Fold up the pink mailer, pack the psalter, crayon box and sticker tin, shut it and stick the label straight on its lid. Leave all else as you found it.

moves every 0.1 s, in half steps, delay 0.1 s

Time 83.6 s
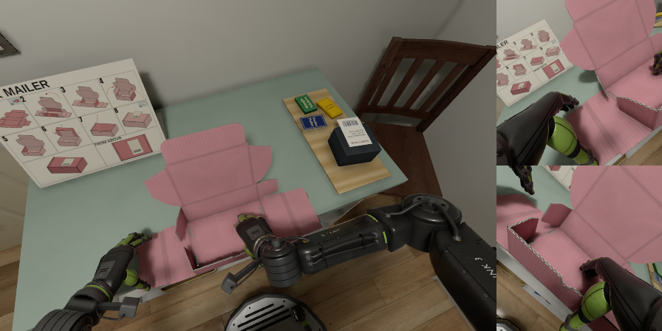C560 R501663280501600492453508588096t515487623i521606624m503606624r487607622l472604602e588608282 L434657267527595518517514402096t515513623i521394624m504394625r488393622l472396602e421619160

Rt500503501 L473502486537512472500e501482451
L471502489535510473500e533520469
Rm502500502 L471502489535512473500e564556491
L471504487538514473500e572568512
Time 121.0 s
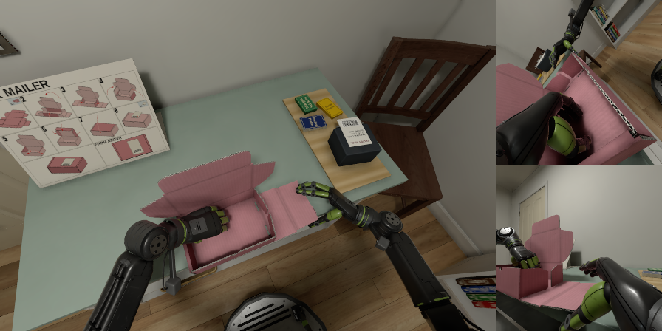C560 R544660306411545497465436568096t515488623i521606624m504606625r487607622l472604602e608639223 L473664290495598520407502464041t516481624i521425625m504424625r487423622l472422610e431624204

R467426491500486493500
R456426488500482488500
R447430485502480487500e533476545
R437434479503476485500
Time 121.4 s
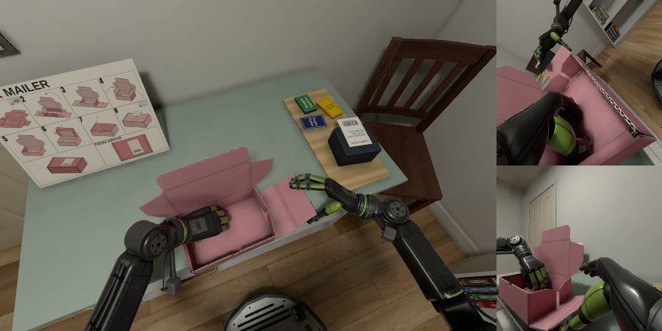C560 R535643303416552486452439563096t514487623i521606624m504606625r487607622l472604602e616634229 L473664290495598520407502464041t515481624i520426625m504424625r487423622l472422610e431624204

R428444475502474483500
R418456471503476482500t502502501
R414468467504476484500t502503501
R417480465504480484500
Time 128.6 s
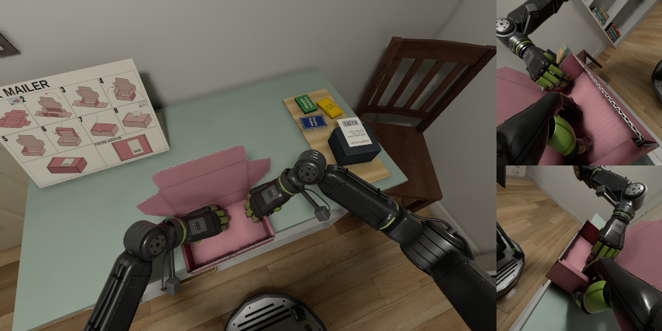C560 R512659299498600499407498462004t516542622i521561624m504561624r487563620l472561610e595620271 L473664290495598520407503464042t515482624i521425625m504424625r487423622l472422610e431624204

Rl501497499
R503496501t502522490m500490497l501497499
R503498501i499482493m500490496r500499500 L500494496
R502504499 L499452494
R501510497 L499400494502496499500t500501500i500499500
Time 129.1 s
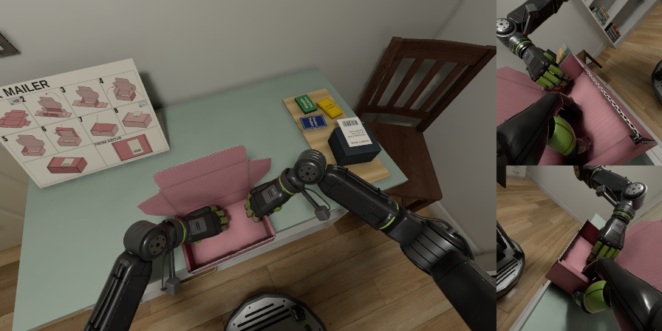C560 R513660300498600499407498462004t515541622i521559625m504560624r487562620l472560609e596620271 L473663290495598519407502464042t515482624i521425625m504424625r487423622l472422610e430623205

R501508497t503524489r500499500l500499500 L498380489505480493500
L506388483508466486500t500502500i500498500m500499500r500499500l500499500
L533426469507464484500
L560464460508466486500t500503500i500497500m500497500r500497500l500497500
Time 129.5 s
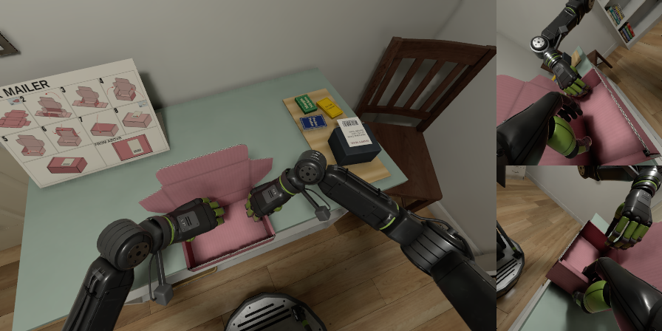C560 R513660300498600500407498462004t515541623i520559625m504559624r487561620l472559609e596620271 L474639287498597524415511449044t515483624i521423625m504423625r487423622l472421610e426621202

L564486463511462482500
L555492468511456480500t500504500i500497500m500497500r500496500l500496500
L550496471511452480500e570558445
L553500476513452479500t500504500i500497500m500497500r500497500l500497499e591562445
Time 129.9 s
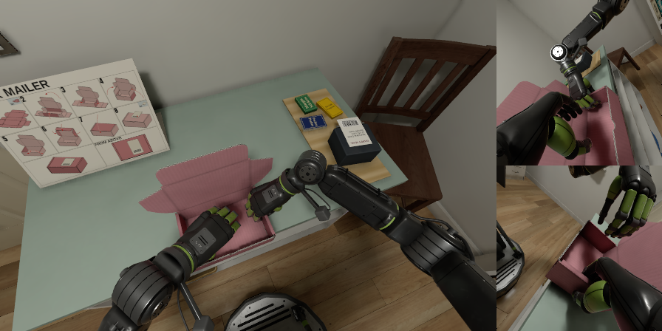C560 R513660300498600500407498462004t516541623i520559625m504559624r487561620l472559609e595620271 L488636280503595531436525427051t515486624i521420625m504420625r487420622l472417610e437632191

L555504484514452480500
L557506487512450481500t500503500i500496500m500496500r500497500l500497500
L559508494511450480500e613536455
Rt502523489m500490495r500499500 L559512498512454481500t500503500i500497500m500497500r500497500l501499501e592520463
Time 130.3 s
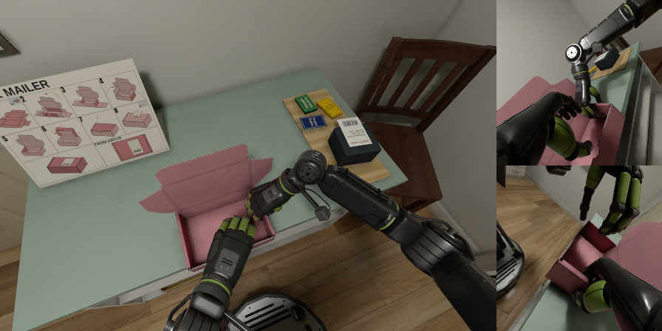C560 R513660300498600500407498462004t516541623i520559625m504559624r487561620l472559609e595620271 L500637277504591541471540413058t515490624i521417625m504417625r487417622l472414609e461643180

L558530508512460484500l500499500e574510476
L552544518509468488500e551506489
L531542514505482493500e514502501
L508532507e491500501
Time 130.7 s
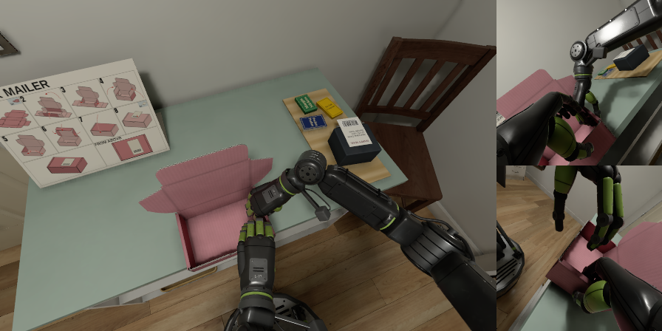C560 R513660300498600500407498462003t515541622i520559625m503559624r487560620l472559609e595620271 L513644279502588548500548412062t515492624i521415625m504415625r487414622l472413609e472644177

R501506497499500498500 L496528505
L495526503
L496524500
L496520500
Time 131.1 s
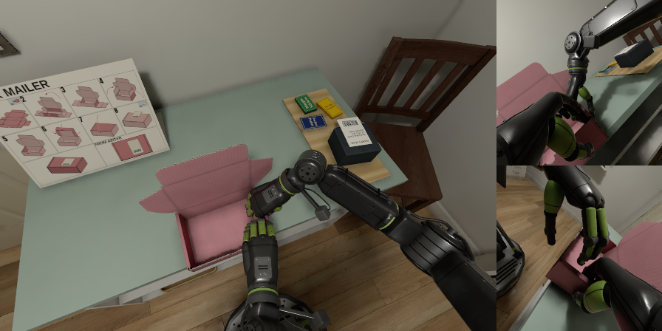C560 R513660300498600499408498462003t515541622i520559625m503559624r487560620l472559609e595620271 L512651280502588548501548412062t515492624i521415625m504415625r487414622l472412609e470644176

L497512499
hold
Rt502522490r500498500l500499500
hold
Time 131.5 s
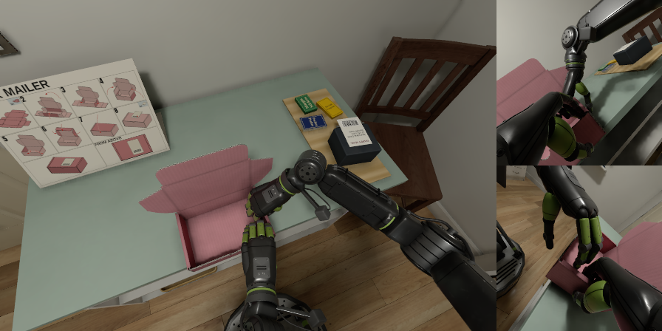C560 R513660300498600499408498462004t515541623i520559625m503559624r487560621l472559609e595620271 L512653280502588548501548412062t515492624i521415625m504415625r487414622l472412609e470644175

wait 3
L496498500
hold
Rt501522490m501489494r501498499l500499500
hold
hold
Rt500516494i500488496m502491496r500499500
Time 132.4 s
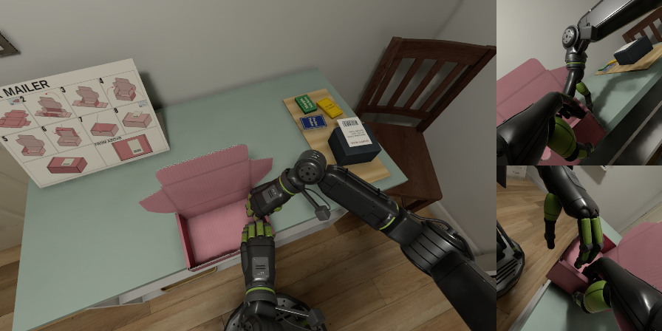C560 R513660300498600499408498462004t515540623i521559625m504559624r488560621l472559609e595620271 L511653280502588548501548412062t515492624i521415625m504415625r487414622l472412609e469644175

Rt500512495i501490496m501492496
Rt500510497i501492498m501493497r499500500
Rt500509497i500493498
Rt500508498m501494497
Rt500507498i499494498m501495498
hold
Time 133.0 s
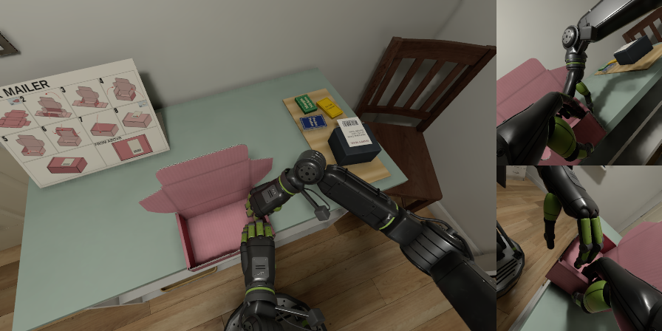C560 R513660300498600499408498462005t515539623i521559625m504559624r487560621l472559609e595620271 L511653280502588548501548412062t515492624i521415625m504415625r487414622l472412609e469644175

Ri500495498m500496498
Rr501501501
Rt501509497i500494498 L501490497
Rt501511496i500493498m500495498r501500500 L501456490
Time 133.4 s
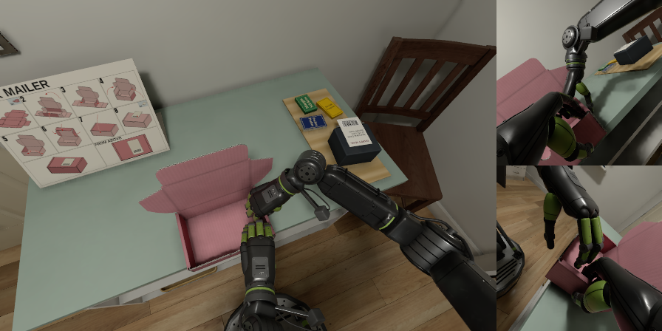C560 R513660300498600499408498462005t515539623i521559625m504559624r488560621l472559609e595620271 L511653280502588548501548412062t515492624i521415625m504415625r487414622l472412609e469644175

Rr500499500 L497426483501502502500t500499500i500501500
Rm500494498 L464436482496516505500e443492526
R502506496 L431460485489530509500t500498500r500501500l500501500e378476534
Rt501509497r500499500 L417472488485542511500i500501500m500501500
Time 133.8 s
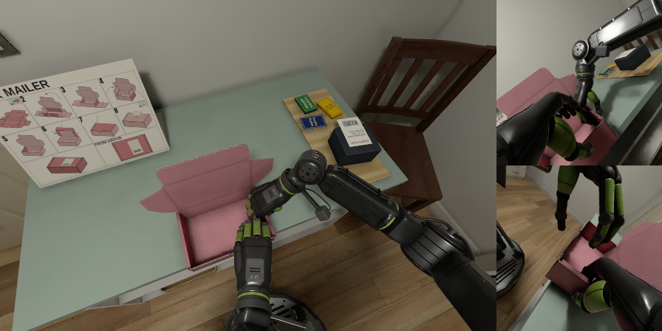C560 R513660300498600499407498462005t515539623i522559625m504559624r488560621l472559609e595620271 L504640277504589545489545411061t515491624i521415625m504415625r487414622l472413609e457642181

R500506496499502498500t500507498i499495499m500496499 L420476493485548514500r500502500l500502500
R500506496501502497500t500503499i500499499m500499499 L424482496483550515500t500494500i500503500m500502500
R501506497501502497500t500500499i500502500m500502500r500502500l500501500 L426484499481552516500t500498500m500503500r500502500l500502500
R501504497t500498500i500504500m500504500r500504500l500504500 L426488504480552514500t500494500i500503500m500502500
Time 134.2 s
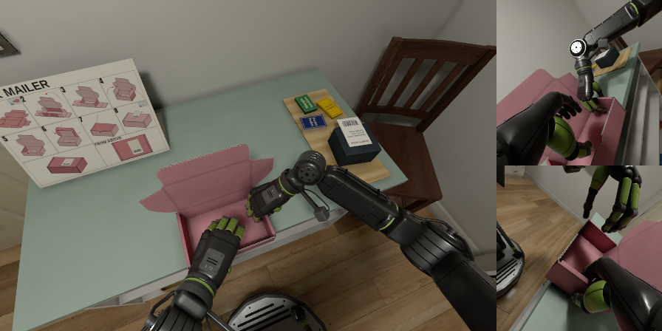C560 R513661300499600500407499463007t515537624i522559625m504559624r488559621l472558609e595620271 L487636276508595531453531417055t515487624i521418625m504417625r487416622l472415609e425625188

R500502496502502499500t500500499i500501500m500501500r500502500l500502500 L425490507482550513500t500500501m500503500r500502500l500502500
Rt500499500i500502500m500502500r500503500l500503500 L426492508482550513500
R501496495500502500500t500489501i500508501m500508501r500508500l500509500 L429492509482550513500t500501500m501500500r500502500l500502500
R501484495t500486501m500509501 L430490511482550513500t500495499i500503500m500501500l500501500
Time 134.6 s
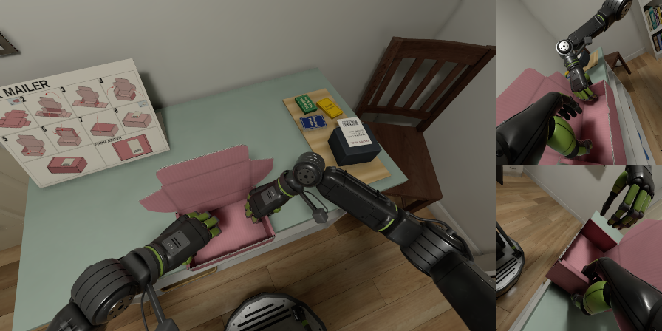C560 R512661299500600500407500465014t515535623i522563625m504563624r488564621l472563609e596620270 L470635278507599514423514438053t515487625i521419625m504419625r487418622l472417609e412607194

R501470495t500489501l500509500 L434496510484548512500t500498499i500502500m500502500r500503500l500502500
R500464496 L446516511486540508500t500496500i500503500
R500466496 L458538511490530506500t500497500i500504500m500504500r500505500l500504500
R501478495 L482554508494518506500i500504500m500505500r500505500l500504500
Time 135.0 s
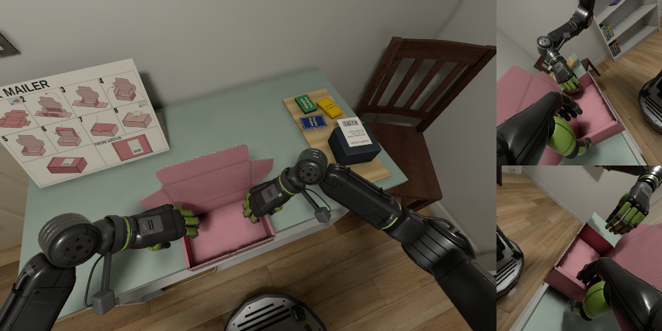C560 R512655298500600500406500465031t515524624i522569626m504570625r488570621l472572609e596619272 L458638280503600503407504463046t515482624i521423625m504421625r487421622l473420609e412603203

Rm500500501 L505558504t500498500i500502500m500501500r500506500l500506500
L514554504t501492499i500504499m500502499r500505500l500505500
Rt500506500i499494500m500496501r500496500l500495500 L512546505t500497500i500505500m500505500r500505500l500504500
Rm500495500 L507526500t500497500m500505500r500505500l500504500
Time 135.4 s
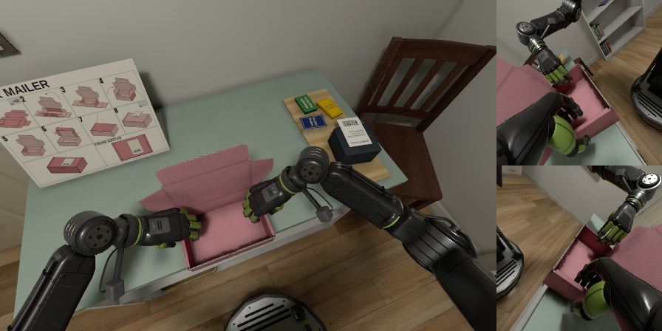C560 R512654298500600500406500465029t515524625i521568626m504569626r488569621l472571609e596618272 L459651281502600501406502465035t516477624i521427625m504425625r487428622l473426609e415607204

Ri500493500m500494500r500496500l501495500 Lt499498501i500503501r500505500l500505500
Rt500505500i500493500m500494500r500496500l500494500 L502498499i500504500m500505500r500505500
Rt500504500i500493500m500494500r500496500l500494500 Lt500497500i500505500r500505500l500505500
Rt500504500i500493500m500494500r500496500l500494500 Lt500495500i500506500m500505500r500505500l500505500
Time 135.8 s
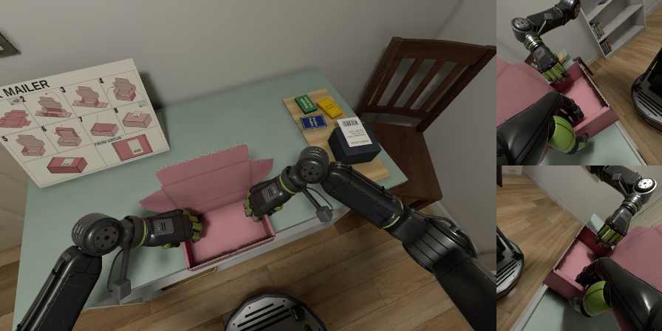C560 R512654298500600500406500465014t515531625i521559626m504562626r488564621l472564609e596618272 L459652281501600502406502465028t515475625i521432625m504431625r487434622l472431609e415608204

Rt500505500i500493500m500494500r500496500l500494500 Lt500495500i500505500m500505500r500505500l500505500
Rt500505500i500498499m500494499r500496500l500494500 Lt500495500i500505500m500505500r500505500l500506500
Rt500501500m500494500r500496500l500494500 Lt500495500i501506500m500505500r500505500l500506500
R502498499t500502499i500496498m500499499r500493500l500493500 Lt500495500i501505500m500505500r500505500l500506500
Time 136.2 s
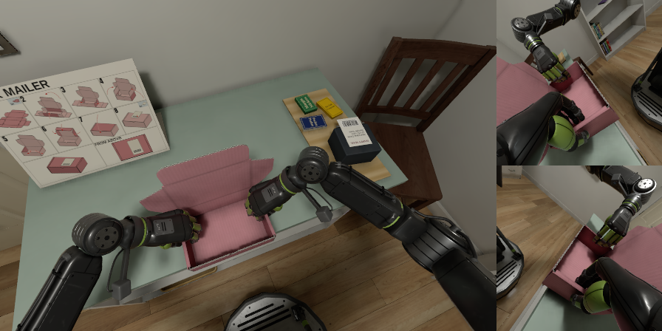C560 R512654298500600500406500465007t515534625i521556626m504556626r488559621l472556610e596618272 L459652281501600502406502465016t515469625i521439626m504437625r487441622l472438609e415608204

Rt500509497i500491498m500498498r500489500l500493500 Lt500495500i500506500m500505500r500505500l500506500
Rt501516495i499489498m501497498 Lt500495500i500506500m500505500r500505500l500506500
Rt502521493i499489497m501496498r500496499l501498499 Lt500500499i500506500m500505500r500506500l500505500
Rr500496498l502498499 Li500501499m500505500r501501499
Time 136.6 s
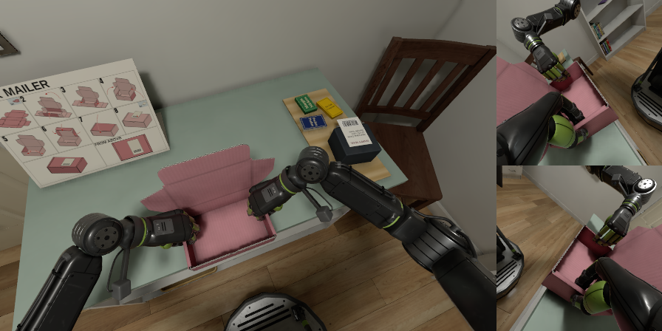C560 R512654298500600500407500464005t515533625i521552626m504554625r487552623l472552610e596618272 L459652281501600502406502465008t515466625i521444626m504443625r487445623l472445610e415608204

Lt500501499m500505500r501500499
Rt502520493r501496498l501498499 Lt500498500i500502499m500503500r501502499l500502500
Lt501492499i499507499m500501499r500501499l500503500
Lt502485496i499510498m500503498r500502499
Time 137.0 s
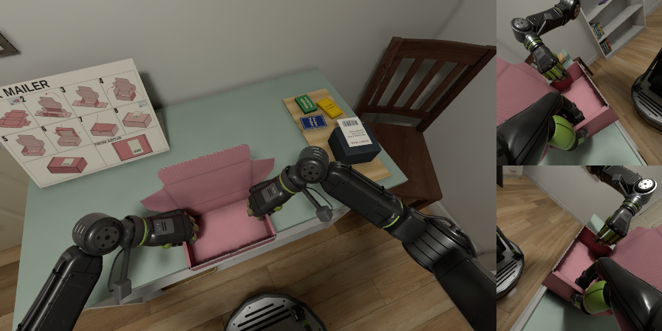C560 R512654298500600500407500464005t515534625i521553626m505554624r487553622l472552610e596618272 L459652281501600502406502465007t515467625i521445626m504445626r488445622l472448610e415608204

Lt502481494i499511496m500504497r500503499l501502499
Lr500502499l501502499
Lt502482494i499512496m501506498
Lm501506498r500502499
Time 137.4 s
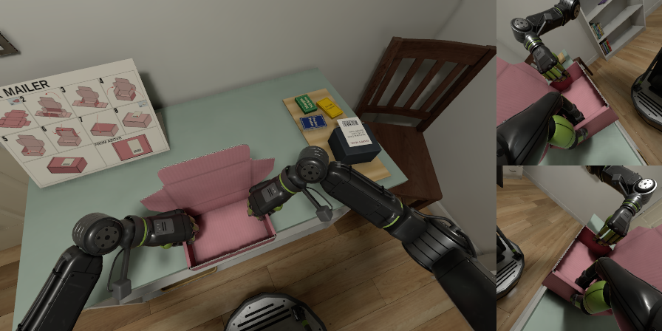C560 R512654298500600500407500464005t515534625i521553626m505554624r487553622l472552610e596618272 L459652281501600502406502466005t515466624i521446626m504445625r487445621l472448609e415608204

hold
R502496499
R503490501 L500490500
R502482503 L501482502
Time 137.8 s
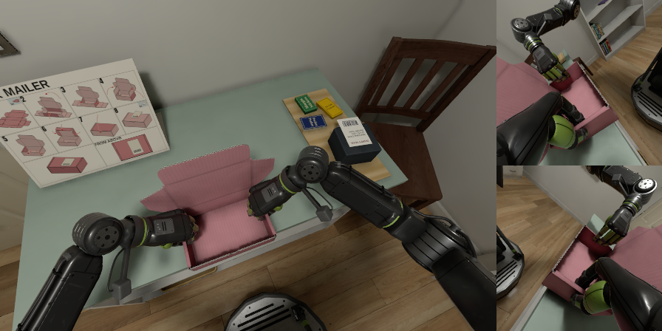C560 R512653298500600500407500464005t515534625i521553626m505554624r487553622l472552610e596618272 L459651281501600502406502466005t515466625i521447626m504446626r487446621l472449609e415608204

R504478507 L502478503500498500500
R507478508 L504478507
R509482511502500499500 L506482510
R509486516 L508488514
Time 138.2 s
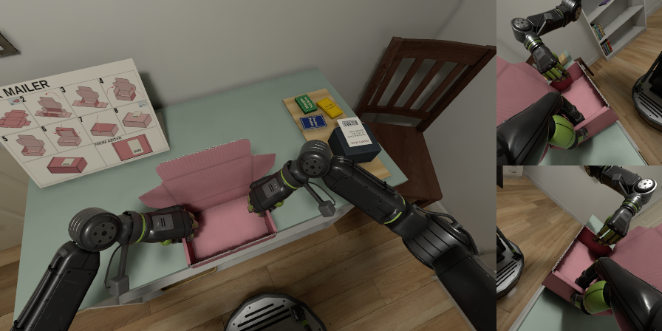C560 R513649300500600500407500464005t515534625i521553626m505554624r487553622l472552610e596616274 L460647283502600502406502465005t515466625i521447626m504446626r487446621l472449609e416607206

R509492520500500500500 L507492517500498500500
R510494522 L508494518
R512496521500500500500 L511496519500498500500t502481493m500505497r500501500
R512496521 L510496517
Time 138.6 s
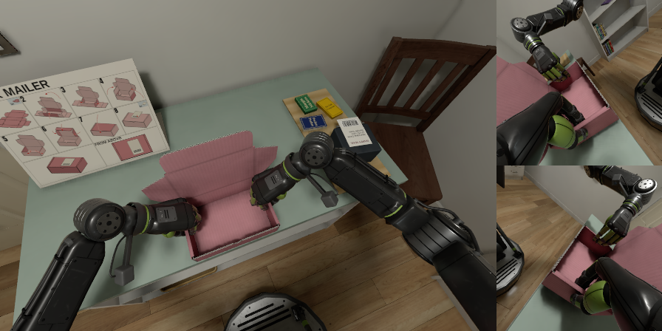C560 R515648305500600500407500463005t515534625i521553626m505554624r487553622l472552610e595615275 L462647288502600501407502464005t515466625i521447626m504446626r487446621l472449609e418607210

R508496514 L506496510
hold
hold
hold
B500498502
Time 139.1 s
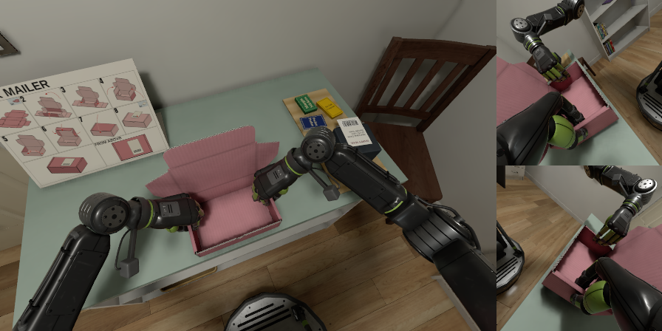C560 R516648307500600500407500463005t515534625i521553626m505554624r487553622l472552610e595614276 L463646289502600501407502464005t515466624i521446626m504446625r487445622l472449609e419607212

L501498497500498500500 B500491506
B500481513
B500471521
B501463527
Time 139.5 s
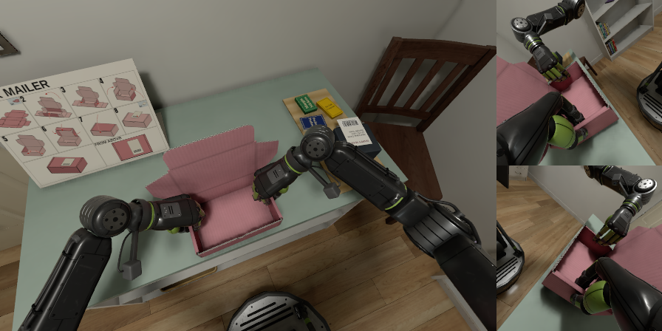C560 R516648308500600500408501460005t515534625i521553626m505554624r487553622l472552610e597614278 L464646289502600502408503461005t515466624i521446626m504446625r487445622l472449609e422607211

B501455532
B501449536
Ri499491497r501495497l502498499 B502443540
B503440543
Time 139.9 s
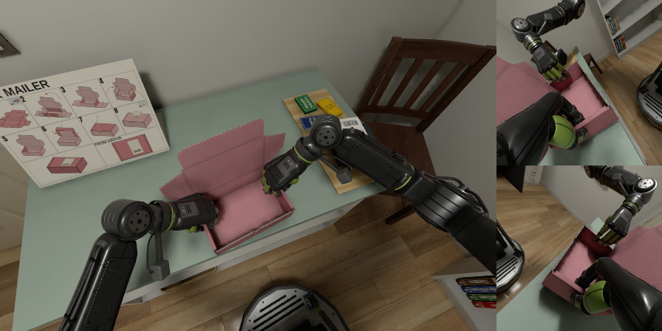C560 R525648315500600500413500450005t515534625i521553626m505554624r487553622l472552610e609614296 L476646290502600502413502451005t515466624i521446626m504446625r487445622l472449609e443607207

B502438545
L500498500 B502438545
B502439543
B502442542
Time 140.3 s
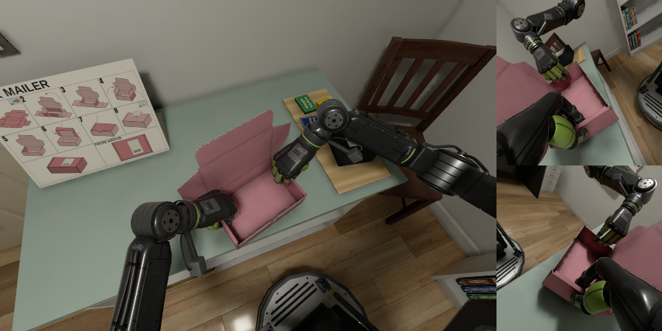C560 R533648324500600500421500438005t515534625i521553626m505554625r488553622l473553609e618614317 L487646293501600502421502439005t515466624i521446626m504446625r487445622l472449609e466607206

Rr501496498l501499499 B502447538
B502452534
Lt501482494i499512495m501506497 B501460529
Ri499491496l501500500 B500468524
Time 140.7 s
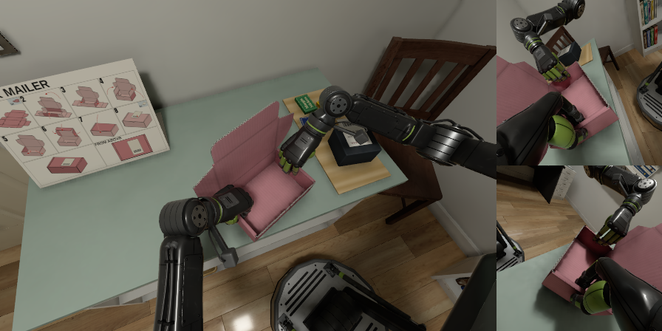C560 R537648332500600500427500431005t515534625i521553626m505554625r488553622l473553609e622614331 L495646296501600502427502432005t515466624i521446626m504446625r487445622l472449609e480607207

B500477517
B500486510
hold
hold
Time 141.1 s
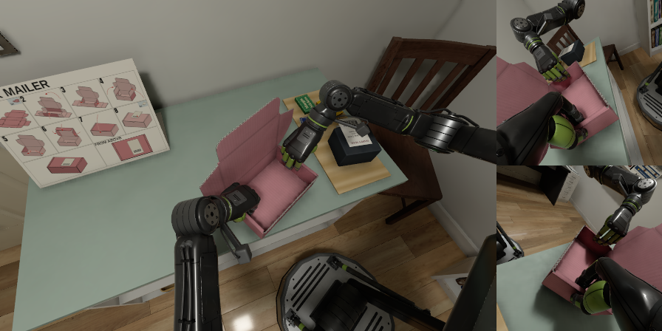C560 R539648335500600500431500428005t515534625i521554626m505554625r488554622l473554609e624614339 L498646297501600502430502429005t515466625i520447626m505446625r487445622l472449609e490607208

R500508496l499499500 L500510496r500500501 B500500500
R502520499 L502520499
R504526502 L505524501
R503522501t502514496i499493498r500496498 L503520501t501486496i500509497m500504498r500502499l500501500
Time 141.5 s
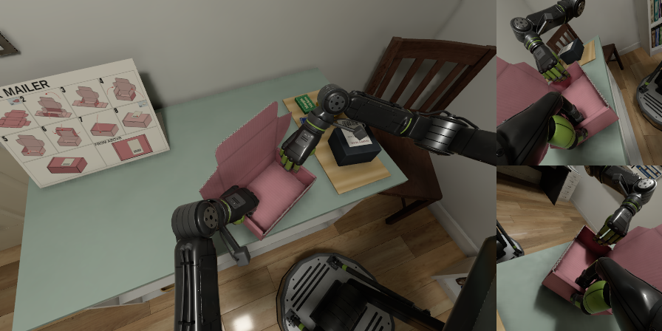C560 R539652335500600500431500428005t515534625i521554626m505554625r488554622l472554610e624615338 L498650297501600502430502428005t515466625i520447626m505446625r487445623l472449609e491608208

R502512499t501505499i500498500m500499500r500499499 L502512499t500495499i500503499m500501499r500501500
Rt500499500i500501500m500501500r500501500l500501500 Lt500501500i500499500m500499500r500499500l500499500
Rt500497500i500505501m500503500r500503500l501503500 Lt500503500i499496500m500497500r500496500l500496500
Rt500495500i500506500m500505500r500504500l500504500 Lt500505500i500493501m500495500r500493500
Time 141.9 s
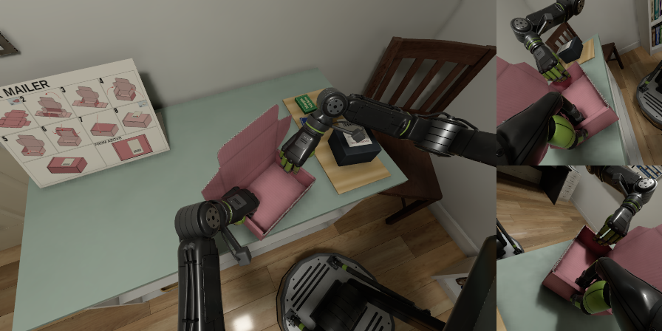C560 R539654335500600500430500428009t515532625i521556627m505556625r488555622l473555610e625616338 L498652297501600502430502428008t514468625i520445626m504444625r487444623l472447610e491609208

Rt500488499i500516498m500514500r500515500l500516500 Lt500513499i500483499m500484500r501489499l501478499
Rt500492499i500511498m500512500r500513500 Lt501508500i500484500m500487500r501493499l501482499
Rt500496500r500509500l499511500 Lt501504500i500492499m500492500r501492499l501488499
Rt500501500i500502500r500503500l500505499 Lt500499500l500497500
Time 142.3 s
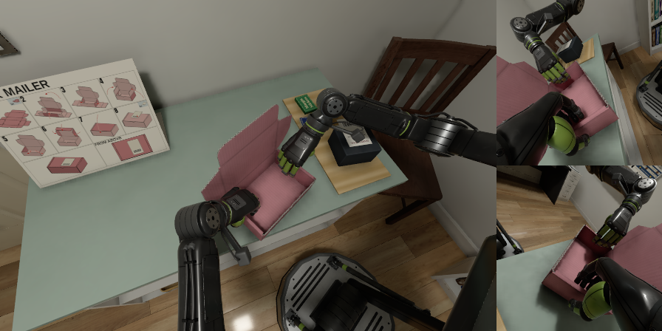C560 R539654335500600500430500428030t515523624i521569625m505568625r488569622l472570610e625616338 L498652297501600502430502428033t515477625i520429626m504431625r488434622l473429609e491609208

Lt500498500i501502499
R502492499 L502492499
R502462499 L502466499
R504430500 L501436497
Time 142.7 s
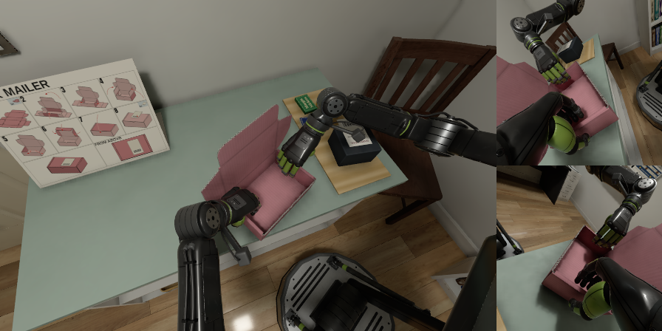C560 R539651335500600500430500428029t515525624i521569625m505569625r488569622l473572609e625615339 L498649297501600502430502428030t515476625i521431625m504431625r488431622l472428609e490608208

R514420508 L500422496
R525430520t500498500i500502500m499502500r500503500l500502500 L498426492t500501500i500499500m500499500r500499500l500499500
R545456538500510500500 L489448474500494500500
R563484553500522500500t500494500i500505500m500506500r500506500l500505500 L481476455500488500500t500503500i500497500m500496500r500496500l500497500
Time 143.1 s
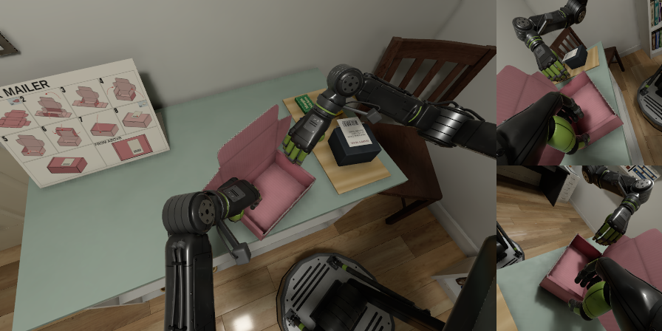C560 R544637340500600501428500430032t515524624i521570625m504570625r488571622l473573609e629610343 L497635294501600502432502427031t515476625i521430625m504430625r488430622l472428609e487603206

R568496558498528501500r500504500 L481492455500476500500r500497500
R564498558500530500500t500494500i500505500m500505500r500505500l500505500 L486496464498466501500t500505500i500495500m500495500r500495500l500495500
R557500562499532498500t500495500i500505500m500504500r500504500l500505500 L487498470497462499500
R546500571500534500500t500495500i500506500m500505500r500505500l500505500 L488500472499462498500t500505500i500495500m500496500r500495500l500495500
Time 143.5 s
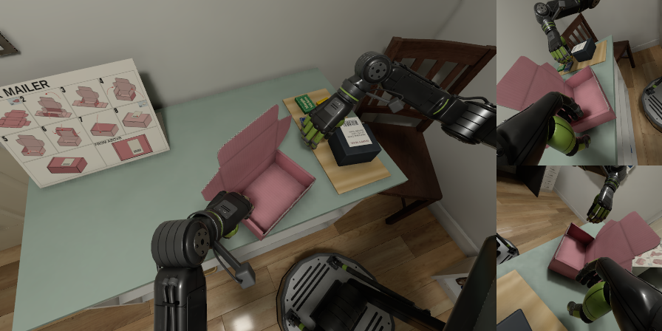C560 R558636353500600500414500449044t515517624i521576625m504576625r488577622l473579609e644608344 L493634286500600502450501413040t515480625i521426625m504426625r488425622l472423609e487602194

R529500578500534500500t500495500i500506500m500505500r500505500l500504500 L488502472500462500500t500504500m500497500
R514502580500534500500t500495500i500505500m500505500r500505500l500504500 L487500470500460500500t500505500i500496500m500496500r500496500l500496500
R506500582500532500500t500494500i500505500m500505500r500506500l500505500 L486500469500460500500i500497500m500496500r500497500l500497500
R505500585502530499500t500495500i500504500m500505500l500505500 L487500470500462500500t500505500i500496500m500495500r500496500l500496500
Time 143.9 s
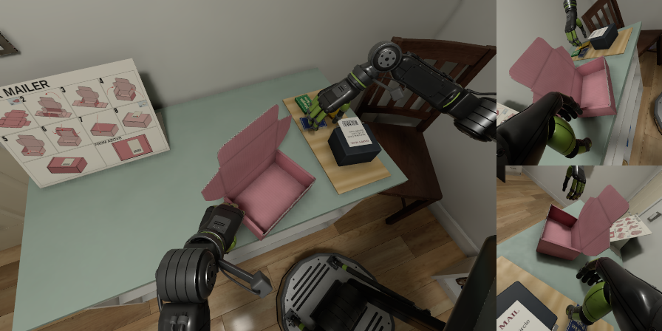C560 R562637371500600499404500472056t515511624i521583625m504582625r488583622l473585609e647606345 L490634280500600501478501402049t515485625i521421625m504421625r488421622l472418609e488600183

R506500589502520499500 L487498470500462500500i500496500r500496500l500496500
R506502589502510499500 L487498470497462499500t500505500i500495500m500496500r500495500l500495500
R504500555 L487500470497462499500i500496500m500496500r500496500l500498500
L487500473500464500500l500498500
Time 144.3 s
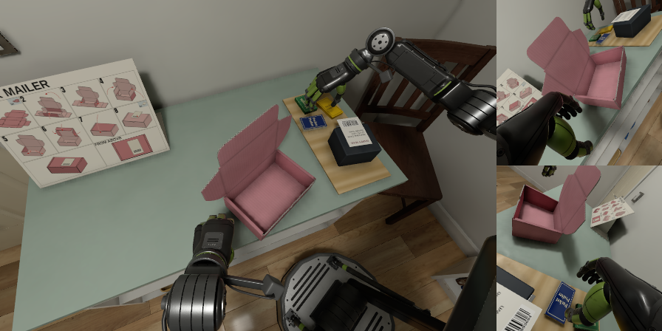C560 R563638389501600500402501482062t515508624i521585625m504586625r488586622l473588609e641603348 L487634274500600500507500400059t514490625i521416625m504416625r488415622l472413609e490598175

R502496499501500502500 L493498481500478500500e502488483
hold
hold
L501498502500500500500
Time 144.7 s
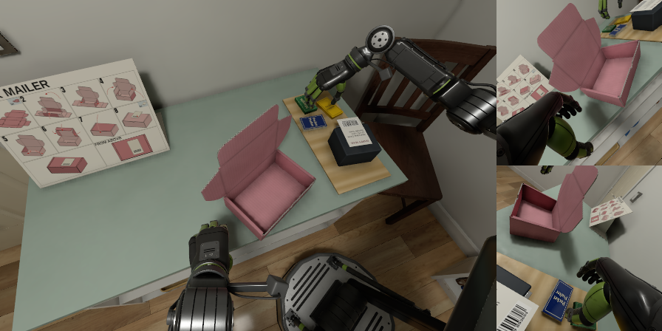C560 R563638389500600500402500482062t515508624i521585625m504586625r488586622l473588609e641602348 L486634271500600500516500401061t515491625i521415625m504414625r488414622l472412609e490596172

L500498500
R501498497
Rt500498501i500503501m500501501r500499500
Rt500492501i501510501m501506501r500484496l501492501
Rt500485500i502513501m501513501r501462478l504469496
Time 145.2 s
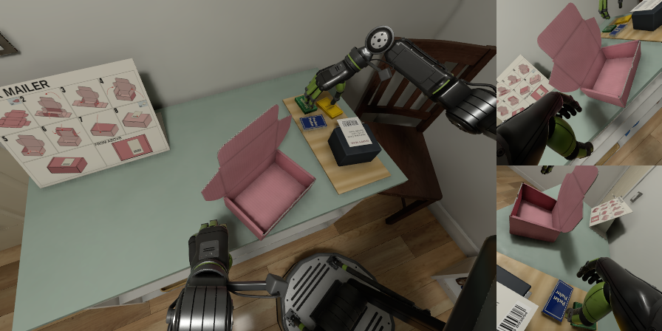C560 R563638389500600500402500482065t515507625i521587626m504587625r488585622l473588609e641603348 L486634271500600500516500401061t515491625i521415625m504414625r488414622l472412609e490596172

Rt500483498i502516498m502517500r502458458l507451475
Rt500487498i502511498m502515500r502472455l504460455
Rm501508499r501490469l503482459
Rr501498487l499500476
